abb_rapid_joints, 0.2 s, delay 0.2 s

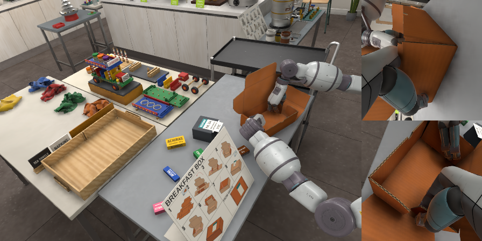R joints 80 20 -41 71 58 -89 -48, 843 -116 25, -2 -28 -96, 21 94 -28, 0, tips 21 43 154, 26 62 154, 6 60 151. L joints 65 25 -28 78 82 -56 -108, 905 104 39, 72 -25 -64, 24 96 -11, 19, tips 22 -44 150, 30 -84 153, 6 -82 152. Torso joints 438. Base. Camera 384 1021 959, 58 -50 -64, -72 -69 -11
T_ROB_R: MoveAbsJ [79.8,20.1,-40.5,71.2,58.2,-89.2,-47.7], vmax, fine, tool0;
T_ROB_R: g_MoveTo 0.0;
T_ROB_R: Set_thumb [20.5,43.2,153.5];
T_ROB_R: Set_index [25.5,62.0,153.7];
T_ROB_R: Set_middle [6.0,59.6,151.1];
T_ROB_L: MoveAbsJ [65.4,25.2,-28.5,78.1,82.0,-56.3,-108.4], vmax, fine, tool0;
T_ROB_L: g_MoveTo 18.8;
T_ROB_L: Set_thumb [21.6,-43.7,150.1];
T_ROB_L: Set_index [29.8,-83.8,153.4];
T_ROB_L: Set_middle [6.0,-81.9,152.3];
Set_torso [437.7];
Set_base [0.0,0.0,0.0];

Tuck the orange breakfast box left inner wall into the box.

T_ROB_R: MoveAbsJ [79.9,20.0,-41.0,71.1,57.7,-89.4,-47.6], vmax, fine, tool0;
T_ROB_R: g_MoveTo 0.4;
T_ROB_R: Set_thumb [24.4,72.7,142.4];
T_ROB_R: Set_index [28.4,45.7,146.6];
T_ROB_R: Set_middle [6.3,57.5,150.5];
T_ROB_L: MoveAbsJ [64.0,24.4,-27.2,78.3,83.2,-54.3,-111.2], vmax, fine, tool0;
T_ROB_L: g_MoveTo 1.0;
T_ROB_L: Set_thumb [24.5,-61.9,144.4];
T_ROB_L: Set_index [29.9,-70.2,149.9];
T_ROB_L: Set_middle [5.8,-76.7,151.7];
Set_base [-0.1,-0.1,0.0];
